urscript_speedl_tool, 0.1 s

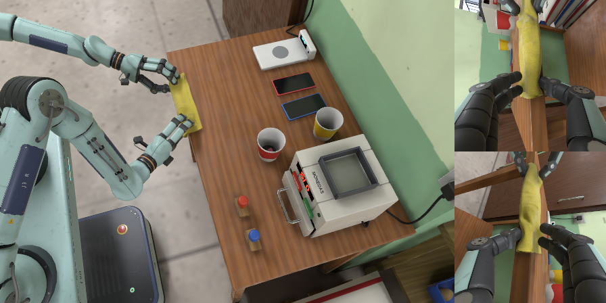R -136 1017 606, 51 26 82, 33 -94 10, 32, tips 0 -27 177, 15 27 178, -15 27 178. L -190 1017 786, 92 29 -25, -33 94 -10, 31, tips 0 28 176, 15 -25 178, -15 -26 178. Camera 1878, 1 89 45, 100 -1 0

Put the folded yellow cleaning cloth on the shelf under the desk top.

speedl(in_tool([0.004, 0.011, -0.006, 0.00, 0.00, 0.00]), a=5) # right
rq_move(215) # right
set_thumb([0.000, 0.015, 0.000]) # right
set_index([0.000, -0.011, 0.000]) # right
set_middle([0.000, -0.014, 0.000]) # right
speedl(in_tool([0.007, -0.009, -0.010, 0.00, 0.00, 0.00]), a=5) # left
rq_move(217) # left
set_thumb([0.000, -0.016, 0.000]) # left
set_index([0.000, 0.017, 0.000]) # left
set_middle([0.000, 0.014, 0.000]) # left
